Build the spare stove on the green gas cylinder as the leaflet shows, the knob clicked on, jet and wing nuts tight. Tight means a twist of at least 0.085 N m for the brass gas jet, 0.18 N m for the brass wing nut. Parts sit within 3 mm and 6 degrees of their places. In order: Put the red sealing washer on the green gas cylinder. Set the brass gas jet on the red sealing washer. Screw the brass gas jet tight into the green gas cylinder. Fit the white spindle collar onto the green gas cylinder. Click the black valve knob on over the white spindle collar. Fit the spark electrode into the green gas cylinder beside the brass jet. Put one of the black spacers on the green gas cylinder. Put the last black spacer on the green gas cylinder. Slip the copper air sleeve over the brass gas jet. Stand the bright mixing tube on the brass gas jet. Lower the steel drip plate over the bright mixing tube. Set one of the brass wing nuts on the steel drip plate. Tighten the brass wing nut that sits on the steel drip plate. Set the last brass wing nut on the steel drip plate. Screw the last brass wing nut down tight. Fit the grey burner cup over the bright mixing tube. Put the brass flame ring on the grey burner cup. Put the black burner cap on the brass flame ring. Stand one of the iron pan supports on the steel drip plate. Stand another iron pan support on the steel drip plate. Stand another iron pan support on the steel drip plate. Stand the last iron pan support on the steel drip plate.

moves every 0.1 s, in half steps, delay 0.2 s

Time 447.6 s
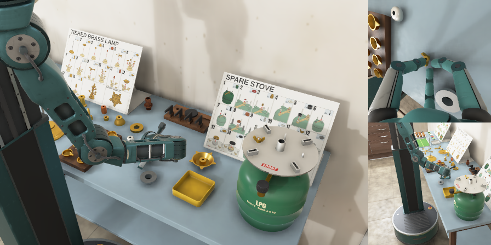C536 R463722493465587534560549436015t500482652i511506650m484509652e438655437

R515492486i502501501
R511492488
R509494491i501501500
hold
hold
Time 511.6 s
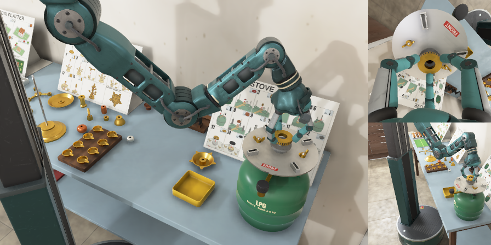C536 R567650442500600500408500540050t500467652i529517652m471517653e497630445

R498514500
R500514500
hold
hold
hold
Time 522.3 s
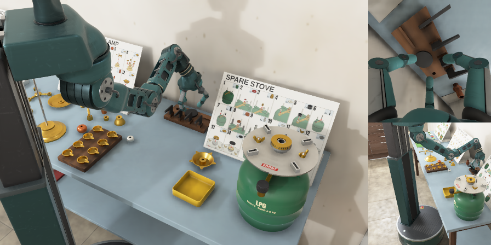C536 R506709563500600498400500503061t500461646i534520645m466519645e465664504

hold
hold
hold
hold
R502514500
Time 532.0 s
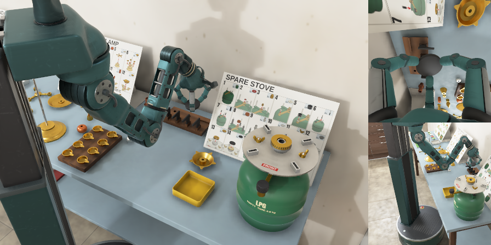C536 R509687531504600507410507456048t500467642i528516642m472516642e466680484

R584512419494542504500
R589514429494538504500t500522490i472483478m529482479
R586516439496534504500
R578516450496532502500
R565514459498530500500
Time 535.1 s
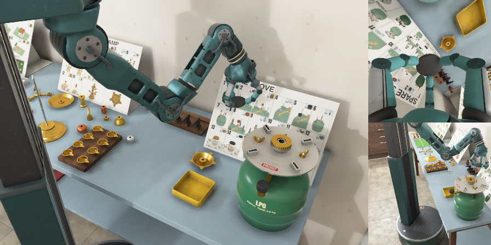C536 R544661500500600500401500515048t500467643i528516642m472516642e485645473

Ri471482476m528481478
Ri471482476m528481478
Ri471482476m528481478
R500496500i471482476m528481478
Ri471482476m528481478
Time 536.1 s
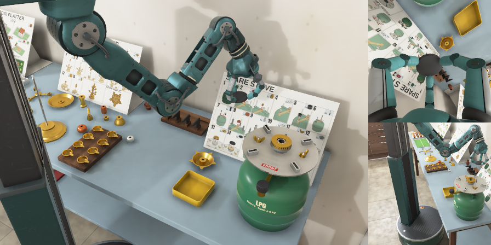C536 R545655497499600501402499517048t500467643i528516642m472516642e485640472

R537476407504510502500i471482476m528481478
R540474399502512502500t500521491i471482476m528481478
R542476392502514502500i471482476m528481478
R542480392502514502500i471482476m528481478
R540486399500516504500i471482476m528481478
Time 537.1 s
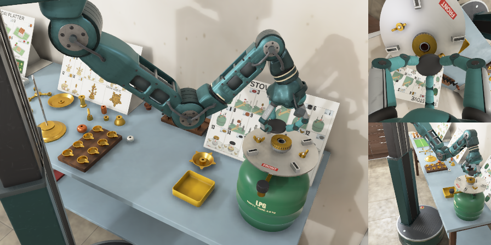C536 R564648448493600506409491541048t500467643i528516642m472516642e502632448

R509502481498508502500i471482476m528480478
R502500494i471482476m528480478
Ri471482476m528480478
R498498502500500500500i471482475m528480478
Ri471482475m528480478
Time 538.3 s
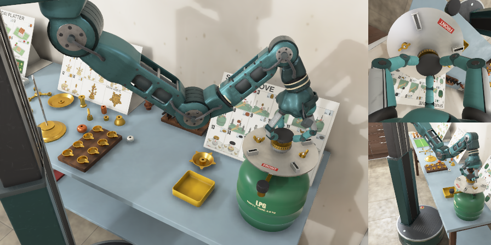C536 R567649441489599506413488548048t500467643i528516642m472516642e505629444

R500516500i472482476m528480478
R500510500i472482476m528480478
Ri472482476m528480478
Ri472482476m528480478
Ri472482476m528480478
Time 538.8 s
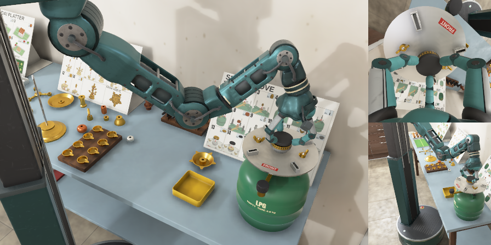C536 R567653442487599504413487548048t500467643i528516642m472516642e504630445

R500500500i472482476m528480478
R500504500i472482476m528480478
R498506500i472482476m528480478
Ri472482476m528480478
Ri472482476m528480478
Ri472482476m528480478
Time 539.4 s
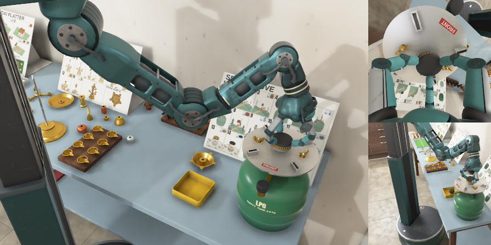C536 R567654442488599504413487548048t500467643i528516642m472516642e504630445

Ri472482476m528480478
Ri472482476m528480478
Ri472482476m528480478
R500500500t500515494i479486485m521485486
Rt500505499i493495497m507495497
Rt500499501i500500501m500500501
Ri501501503m499501503
R500500500t500498503i502501504m498501504
Ri503502505m498501505
Rt500494508i506504509m494504509
Rt500493507i509505509m492505509
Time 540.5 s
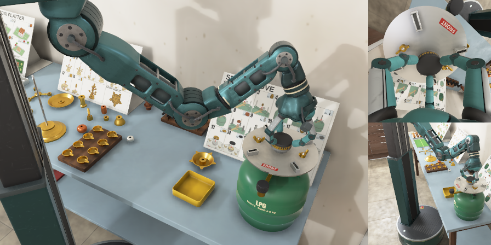C536 R567653442488599504413487548052t500465645i529517644m470517644e504630445

Rt500495504i507504505m493504506
Rt500497500i503501500m498501500
hold
hold
R500496500
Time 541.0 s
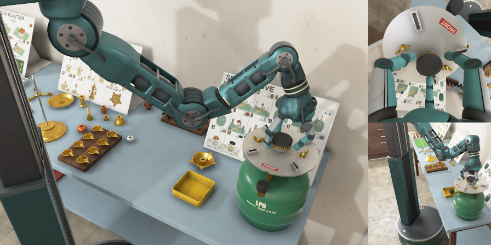C536 R567654442488599504413487548071t500457652i538522654m461522654e504630445

R500486500
R500474500
R500464500
R500460500
R500458500
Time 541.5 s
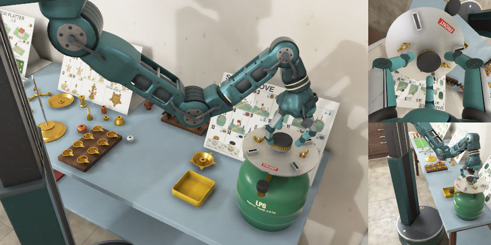C536 R567650442488599504413487548070t500456652i538522652m462522652e505629445

R500464500
R500478500
hold
hold
hold
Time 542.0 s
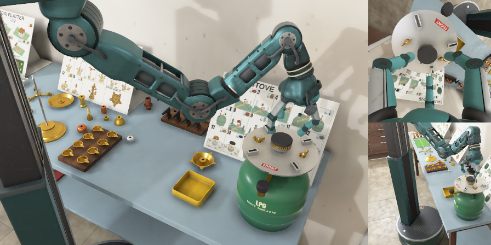C536 R567641442488599504413487548071t500456652i538522652m462522652e509625445

Rt500497501i502501500m497502500
Rt500486503i511507502m488507502
Rt500473504i524514503m476514503
Rt500468500i530517500m470517500
Rt500472498i525514498m476514498
Rt500485497m486508497
Rt500493498
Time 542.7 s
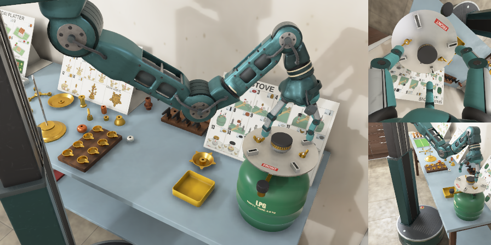C536 R567641442488599504413487548130t500426655i564537655m436537655e509625445

hold
Rt500501500m500500499
R497502514t500512500i495497500m505497500
R495504537500500498500t500513500i490494500m510494500
R487508561t500511499m511494500
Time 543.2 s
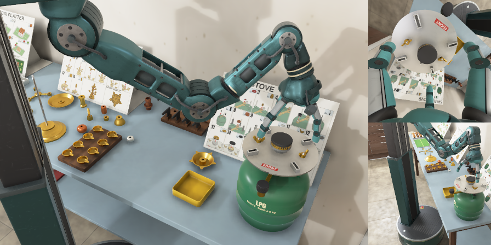C536 R567641442488599504413487548148t500416653i573542653m428542652e509625445

R480514580498500496500t500506499i492495499m510494500
R471522593t500505500i491495499m510494500
R460530601500498496500t500504500i491495499m510494500
R452536604t500505500i490494500m510494500
R446542601500500498500t500506500i489494500m510494500
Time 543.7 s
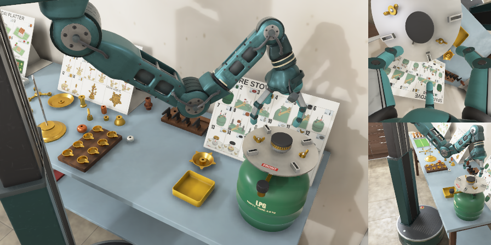C536 R562645462491600503413490548116t500432652i558533652m444532653e504628455

R441548597500500496500t500508500i489494500m510494500
R437552595502500494500t500508500i489494500m510494500
R437554591502500494500t500509500i489494500m510494500
R437556587502500494500t500508500i490494500m510494500
R434558585502500496500t500508500i490494500m511494500
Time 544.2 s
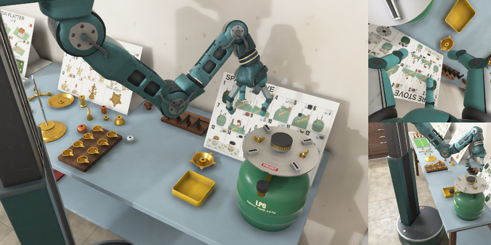C536 R546658489495600503412495548086t500443652i543525652m459524653e489638468

R434560585502500496500t500510500i490494500m511494500
R436564585502502496500t500512500i490494500m511494500
R438566583502502496500t500512500i490494500m511494500
R442566581502502498500t500512500i490494500m509495500
R446566578t500512500i496498500m505497500
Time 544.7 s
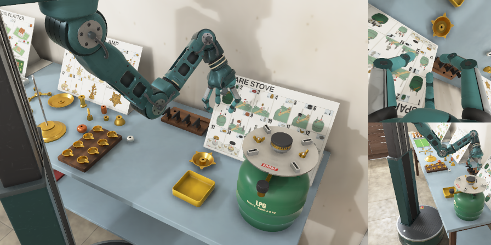C536 R529675512500600503413499549053t500458652i528516652m474515653e473645475

R455560572500502500500t500512500i496497500m503498500
R464552559t500512500i497498500
R475542546500502500500t500507497i488493495m512493495
R483534535500502500500t500501500i498499500m501500500
R484532529498502502500t500503499i496498498m504498498
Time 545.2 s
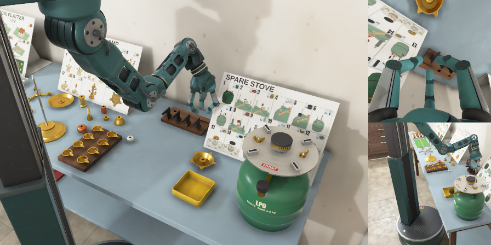C536 R516691531501600503413500550029t500476652i520511652m481511653e466644482

R486534527498502502500t500512496i489494494m511494493
R490532523498502500500t500500501i503502501m497502501
R493528517498502500500t500498502
R495520510t500494503
hold
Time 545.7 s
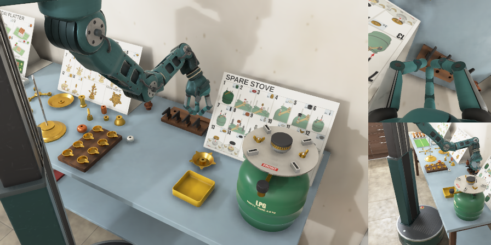C536 R512700539500600500415500552013t500482651i512507649m489506649e466640489

hold
hold
hold
hold
hold
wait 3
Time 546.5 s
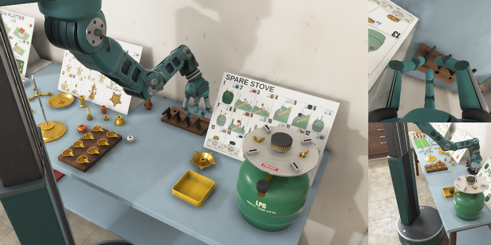C536 R512702540500600501415500552025t500479652i518511652m482510652e466639491

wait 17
R500512500498500500500
R502526502
R502528502
R500526500500500502500
R500524498
R500518500
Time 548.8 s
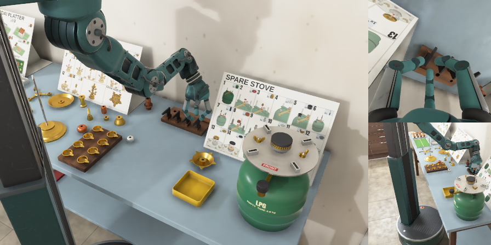C536 R512706540500600500415500552025t500479652i518511652m482510652e467637492

R500508500
R500502500
hold
hold
Rt500503500i499499500m502499500
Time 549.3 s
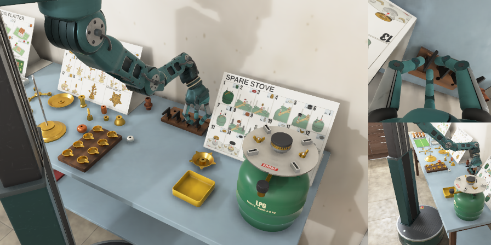C536 R512710540499600499415500552025t500479652i518511652m482510652e467636493

Rt500505500i497498500m504498500
hold
Rt500505500i497498500m504498500
Rt500505500i497498500m504498500
Rt500505500i497498500m504498500
Rt500505500i497498500m504498500
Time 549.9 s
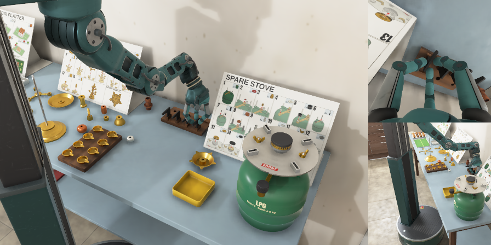C536 R512710540499600500415500552016t500485652i515509652m486508652e467636493

Rt500501500i496498500m504497500
Rm500500499
Rt500499499i496498500m500500499
Ri496497500
Ri495497500
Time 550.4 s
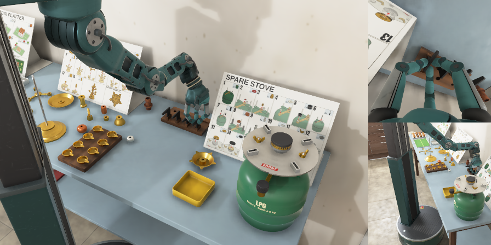C536 R512710540499600500415500552009t500487653i512507653m489506653e467636493

Rt500501499i499499499
Rt500506497i495497496m505497497
Rt500510495i491495493m510494494
Rt500512494i488493492m513493492
R500498500i490494494m510494495
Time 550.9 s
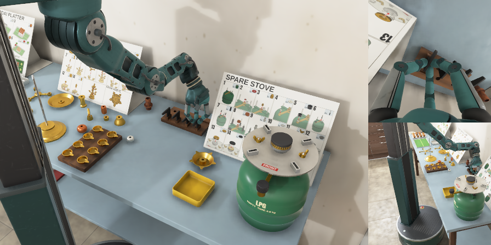C536 R512710540499600499415500552006t500487652i508505652m490506651e467636493

R500492500m507495496
R500486500t500511495i491494495
R500482500i491494495m507495496
R500480500i492494495m507495496
R500474498500498500500i492493495m507495496
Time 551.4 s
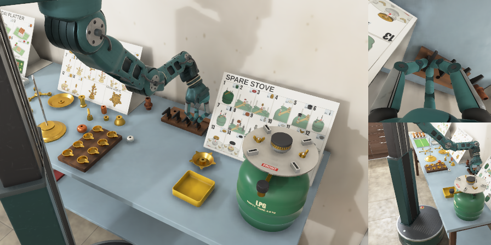C536 R512708540499600500415500552002t500487652i507504651m493504650e467637492

R500464496500496498500t500512494i492493494m506495495
R501450486502494498500i492493494m506494496
R506436473502492498500i492493494m506494496
R514426453502492498500t500511495i493493495m506494496
R523420436500494498500i493492495m506494496
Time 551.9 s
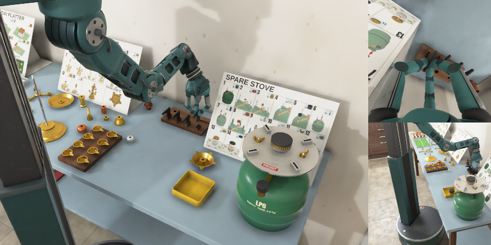C536 R512698538500600501413500549002t500487652i506504651m493504650e466640489

R536420427498498500500i493492495m506494496
R550422424496502502500t500512494i493492495m506494496
R560424423494506502500i493492495m506493496
R567428427494508502500i493491494m505493496
R573432428492510505500i493491494m505493496
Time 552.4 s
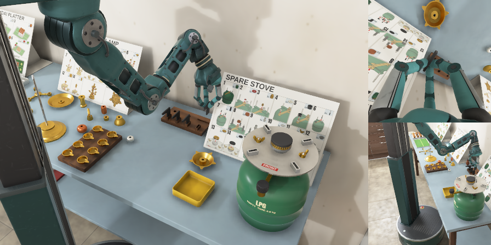C536 R522677520501600500412501547002t500487652i507504651m493504650e468645480

R579436428492514505500i493491495m505493496
R581440430494516502500i494491495m505493496
R583444427496518500500i494491495m505493496
R582448425496522500500i494491494m505493496
R582452423496524500500i494491494m504493496
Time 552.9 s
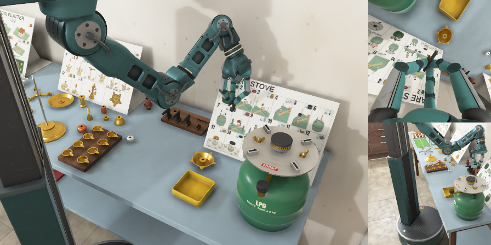C536 R542659500497600495418501557002t500487652i507504651m493504650e484637478

R582456419496524498500i494491495m504493497
R580458416496526496500i494491495m504493496
R578464414496530496500i495491495m504493496
R573468412496532498500i495491495m504493496
R567472413498532498500i495491495m503493497
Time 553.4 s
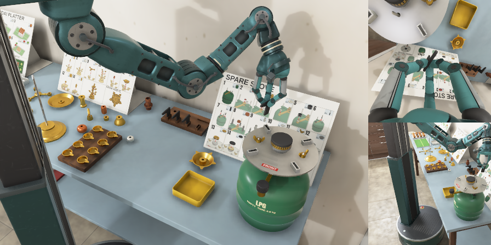C536 R565647477496600492434503575002t500487652i506504651m493504650e502624472

R560478415498530496500t500513493i496491496m503493497
R548484424496530496500i496491496m503493497
R537490437496530496500i496491496m502493497
R528494452496528496500i496491496m502493498
R521496464498526496500i496491496m502493498
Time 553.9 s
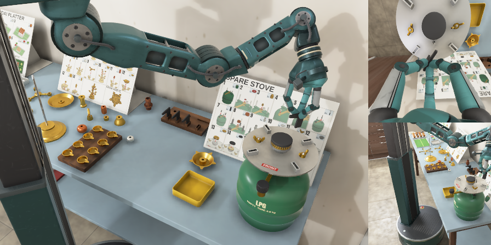C536 R581641455495599491459506591002t500487652i506504651m493504650e516608462

R513496483498516498500i496491496m502493498
Ri496491496m502492497
R500500500i496491496m502492497
Ri496491496m502492497
Ri496491496m501492498
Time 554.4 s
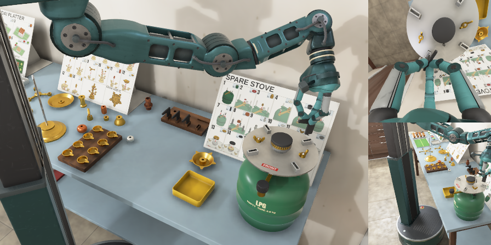C536 R585640448495599490474508596002t500487652i506504651m493504650e520598458

Ri496491497m501492498
Ri496491497m501492498
Ri496491496m502492497
R500502502i496491496m502492498
R498512502502502498500i496491496m502492498
R498522502504504498500i497491496m502492498
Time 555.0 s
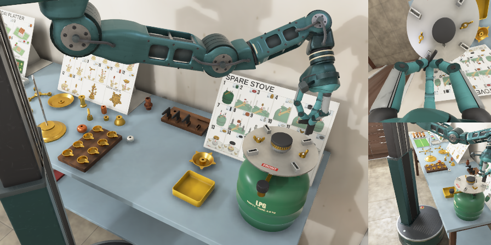C536 R585640448495599490474509596002t500487652i506504651m493504650e520599458

R498524500i497491496m502492497
R500520500i497491496m502492497
R500516500i496491496m502492497
R500512500i496491496m501492497
R498510500t500514493i496491496m501492498
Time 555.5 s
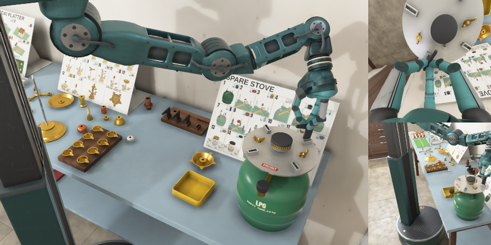C536 R585645449496600492475507597002t500487652i506504651m493504651e519601458

Ri496491496m501492498
Ri496491496m501492498
Ri496491496m501492498
R500506500i496491496m501492498
R500502498i496491496m501492498
R502500496i496491496m501492498
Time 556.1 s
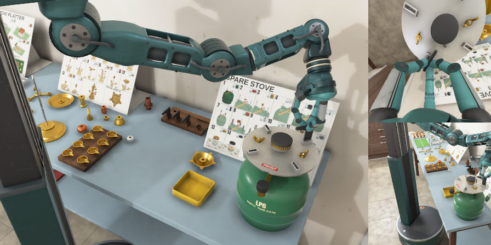C536 R585646449496600491475507597002t500487652i506504651m493504650e519602458

R502500494i496491496m502492497
R501500492i496491496m502492497
R501500492i496491496m502492497
R504500494i496491496m501492497
R506500498500500498500i497491496m501492497
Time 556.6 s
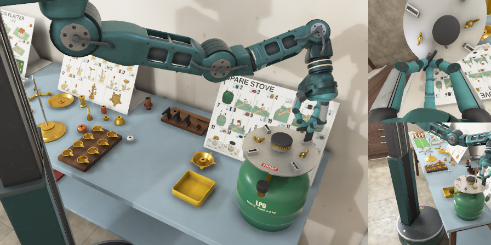C536 R585646447496600492475507597002t500487652i506504651m493504650e519602457

R506502502500500496500i497491496m501492497
R504502504502500494500i496491496m502492497
R500504506501500492500i496491496m502492497
R494508504501500492500i496491496m502492497
R492510503502500494500i496491496m502492497
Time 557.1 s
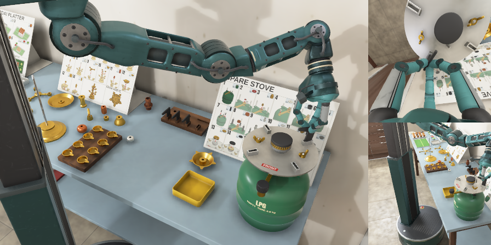C536 R586646447499600492476507597002t500487652i506504651m493504650e519602457

R494512500i496491496m502492497
R496512500i496491496m502492497
R498508500i496491496m502492497
Ri496491496m502492497
Ri496491496m502492498
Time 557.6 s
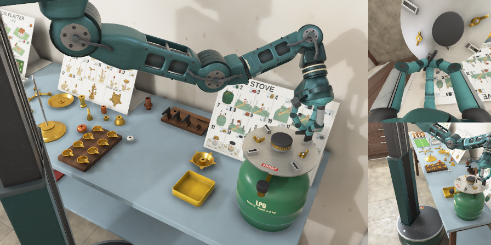C536 R585649448502600493476507597002t500487652i506504651m493504650e516609457

Ri496491496m502492498
Ri496491496m502492497
Ri496491496m502492497
Ri496491496m502492497
R500502500i496491496m501492497
Ri496491496m501492497
Ri496491496m501492497
Ri496491496m502492498
Ri496491496m502492498
Rt500507496i498496498m501496499
Rt500501500i499500500m500500499
Rt500499500i501500500m499501500
Rt500499500i502501500m498501500
Rt500498499i502501500m498501500
Rt500498499i503502500m497502500
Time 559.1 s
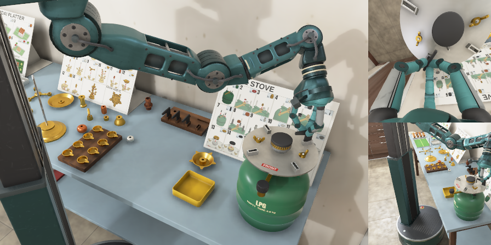C536 R585650448502600493476507597004t500486653i507504651m492505650e516609457

Rt500493500i510506501m492505501
Rt500494500
Rt500496500m494504502
hold
R500492500m498501501
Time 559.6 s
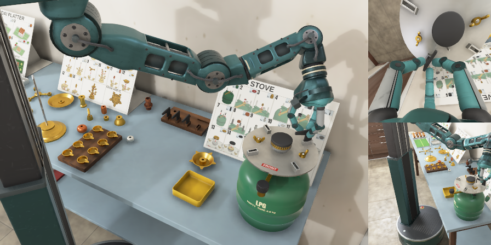C536 R585650448502600493476507597020t500479653i515508651m485508651e516609456

R500482500
R498478502500500494500
R496482504501502486500
R493492511502506474500
R488496521505508463500
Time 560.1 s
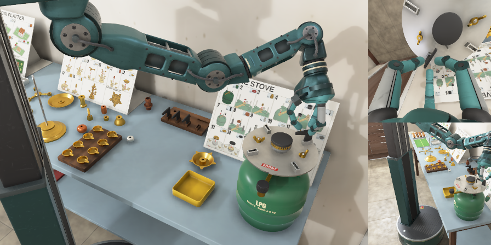C536 R585647448504600493476508597025t500478652i518510652m482510652e516610457

R477502538509510457500
R466504553514514451500
R457508568522518450500
R450512580530520452500
R445516587539522455500
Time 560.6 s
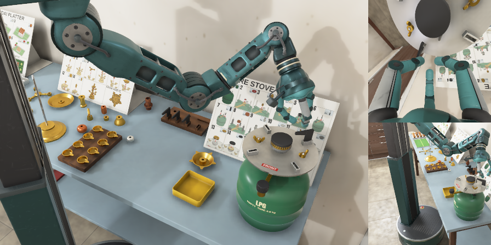C536 R581646456538592498487507599025t500478652i518510652m482510652e503629459

R441518587545522462500
R436520585552520470500
R434524583559520479500
R434526579563518487500
R436526575564516495500
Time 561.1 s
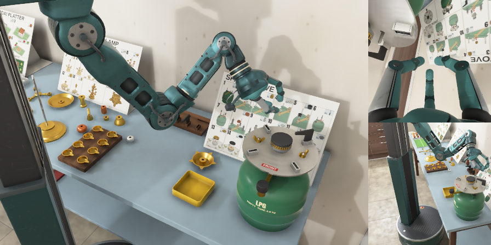C536 R566649480572567517505471596025t500478652i518510652m482510652e479646463

R435530571565516505500
R437532569563514515500
R437534565562512521500
R439536561558512528500
R438538559555512536500
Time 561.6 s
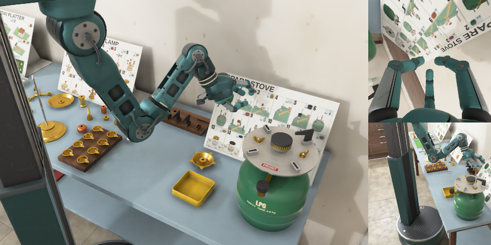C536 R548656501578549538519423561025t500478652i518510652m482510652e463654459

R440542557549512542500
R442544555544514547500
R444546555538516553500
R448548554530520556500
R452548552523522558500
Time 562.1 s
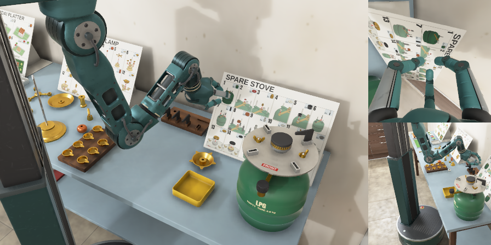C536 R531667517568552552552416515025t500478652i518510652m482510652e456656455

R454548550515524559500
R456550550507526560500
R460552549497528558500
R464552547488530557500
R467552543480532554500
